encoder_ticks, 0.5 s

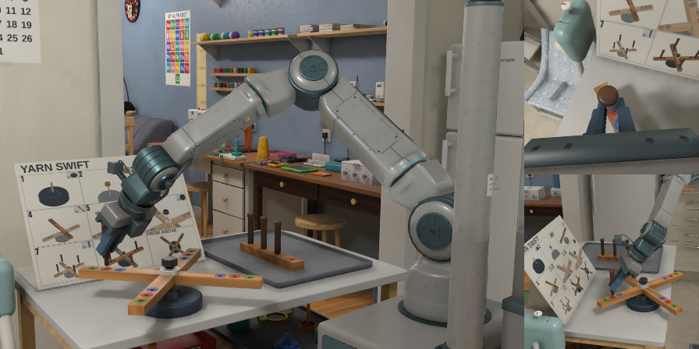R joints -10 44 47 96 95 -43 85, 596 398 960, 60 18 -78, 28 -96 0, 15. Torso joints 497. Camera -580 978 1310, 75 -64 -15, -64 -76 1
1938,2554,2584,3135,3127,1563,3019,15,497

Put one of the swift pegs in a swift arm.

1931,2565,2574,3135,3110,1568,3036,0,497
